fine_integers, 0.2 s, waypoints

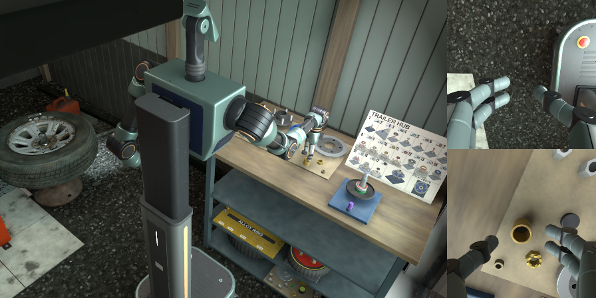R 619 -254 913, 0 0 -100, 86 50 0, 59, tips 0 -38 145, 12 37 147, -12 38 147. L 105 331 594, -2 12 -99, -8 -99 -12, 30, tips 0 24 145, 12 -23 147, -12 -23 147. Base. Camera -793 -730 2028, 64 45 -62, 61 -79 6
61916,-25376,91265,-15665,-27220,-53,5867,0,-3825,14505,1152,3745,14687,-1151,3760,14659,10482,33077,59350,-30177,1249,334,2954,0,2398,14542,1151,-2265,14670,-1151,-2265,14670,0,0,0

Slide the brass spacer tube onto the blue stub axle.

61819,-25801,87969,-15666,-27220,-48,4764,0,-3325,14605,1152,3245,14687,-1151,3260,14659,10497,33098,59339,-30103,1333,390,2970,0,2426,14550,1151,-2298,14679,-1151,-2298,14679,-2,-3,-3
